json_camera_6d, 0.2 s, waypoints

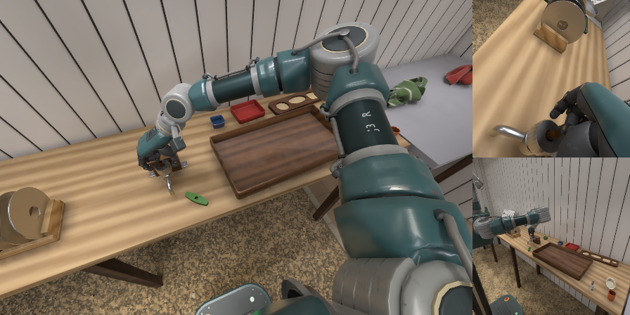R -219 24 571, 1 60 80, -98 17 -12, 36, tips 15 12 124, 15 82 125, 6 44 74, -10 40 66, -22 39 59. Base. Head -21 52. Camera 574, 0 -61 -79
{"arm": {"position": [-0.219, 0.024, 0.571], "rotation": [0.211, 0.779, -0.590, -0.977, 0.175, -0.119], "gripper": 0.036, "thumb": [0.015, 0.012, 0.124], "index": [0.015, 0.082, 0.125], "middle": [0.006, 0.044, 0.074], "ring": [-0.010, 0.040, 0.066], "little": [-0.022, 0.039, 0.059]}, "base": [0.000, 0.000, 0.000], "head": [-0.367, 0.909]}

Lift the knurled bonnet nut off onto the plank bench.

{"arm": {"position": [-0.221, 0.024, 0.570], "rotation": [-0.022, 0.796, -0.605, -1.000, -0.015, 0.017], "gripper": 0.036, "thumb": [0.015, 0.011, 0.124], "index": [0.015, 0.082, 0.125], "middle": [0.006, 0.044, 0.074], "ring": [-0.010, 0.041, 0.065], "little": [-0.021, 0.039, 0.059]}, "base": [0.000, 0.000, 0.000], "head": [-0.366, 0.909]}
